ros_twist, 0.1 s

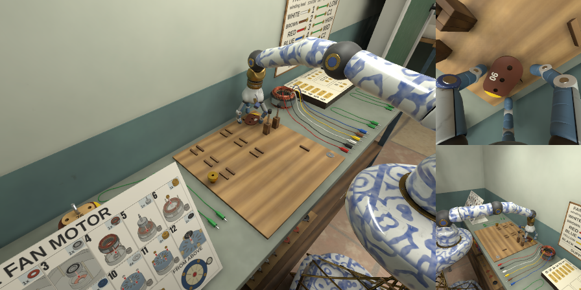R 671 -228 26, 3 1 -100, 99 15 3, 84, tips 0 -50 147, 43 25 147, -43 25 147. Base. Camera 271 573 632, 44 -62 -65, -81 -58 0

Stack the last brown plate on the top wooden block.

twist: {linear: {x: 0.000, y: 0.000, z: 0.000}, angular: {x: 0.00, y: 0.00, z: 0.00}}
gripper: {position: 0.078}
thumb: {thumb_x: 0.000, thumb_y: 0.025, thumb_z: 0.000}
index: {index_x: -0.021, index_y: -0.016, index_z: 0.000}
middle: {middle_x: 0.021, middle_y: -0.016, middle_z: 0.000}
cmd_vel: {linear: {x: 0.000, y: 0.000}, angular: {z: 0.00}}
